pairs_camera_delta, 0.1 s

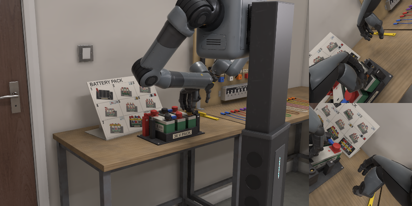R 251 -18 1871, 2 97 22, -79 -12 60, 44, tips 17 16 124, 26 77 125, 6 77 125, -15 77 121. L 175 24 1725, 0 98 22, 38 20 -90, 22, tips 18 -26 123, 25 -64 125, 6 -67 124, -14 -59 121. Base. Camera 538, 0 -98 -22

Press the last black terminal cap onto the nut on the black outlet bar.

R: position x=+0 y=+0 z=+0 grip=+1 thumb thumb_x=+0 thumb_y=+0 thumb_z=+0 index index_x=+0 index_y=+1 index_z=+0 middle middle_x=+0 middle_y=+1 middle_z=+0 ring ring_x=+0 ring_y=+0 ring_z=+0 | L: position x=+1 y=+3 z=+0 grip=-15 thumb thumb_x=+2 thumb_y=-23 thumb_z=-7 index index_x=-1 index_y=+15 index_z=-5 middle middle_x=+0 middle_y=+8 middle_z=-3 ring ring_x=+0 ring_y=+0 ring_z=+0
